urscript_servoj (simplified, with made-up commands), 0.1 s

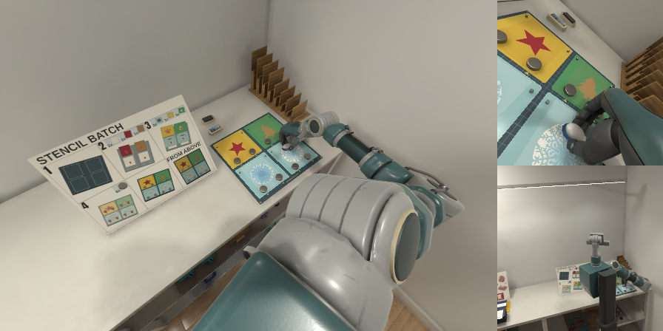R joints -39 45 36 94 63 -46 -15, 320 -555 23, 0 -1 -100, 98 -19 0, 16, tips 15 27 125, 21 59 126, 5 57 124, -10 43 56, -22 42 51. Torso joints 765. Base. Head -49 57. Camera 96 -59 673, 36 -41 -84, -76 -66 0
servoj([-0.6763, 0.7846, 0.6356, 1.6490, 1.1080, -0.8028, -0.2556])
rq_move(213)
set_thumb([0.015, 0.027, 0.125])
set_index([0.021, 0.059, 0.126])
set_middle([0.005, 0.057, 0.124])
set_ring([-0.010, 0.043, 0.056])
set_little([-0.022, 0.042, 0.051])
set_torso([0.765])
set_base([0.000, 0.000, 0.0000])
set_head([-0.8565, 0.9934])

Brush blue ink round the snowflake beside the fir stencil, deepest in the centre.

servoj([-0.6910, 0.7547, 0.6270, 1.7163, 1.0478, -0.8080, -0.1943])
rq_move(253)
set_thumb([0.018, 0.053, 0.116])
set_index([0.020, 0.040, 0.118])
set_middle([0.005, 0.052, 0.122])
set_ring([-0.011, 0.044, 0.056])
set_little([-0.021, 0.041, 0.052])
set_base([0.000, 0.000, 0.0002])
